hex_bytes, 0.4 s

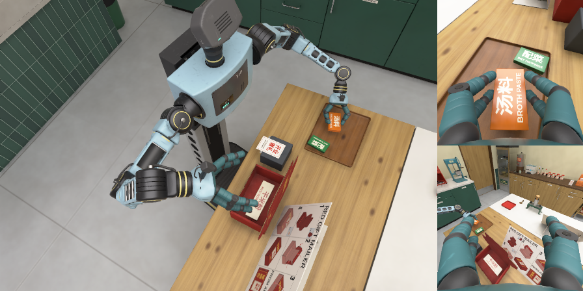R -15 683 276, 91 38 16, 19 -2 -98, 112, tips 19 -66 131, 19 66 131, -19 66 131, -19 -66 131. L 419 1236 783, -14 65 -75, -98 0 19, 43, tips 19 30 131, 19 -30 131, -19 -34 132, -19 34 132. Base. Camera 2088, -10 87 48, 99 11 0

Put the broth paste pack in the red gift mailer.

8008008008008008000008008008008008008008008008008008008008298067E68008008009C58008008008008008008008357EA8007D27F8800800800
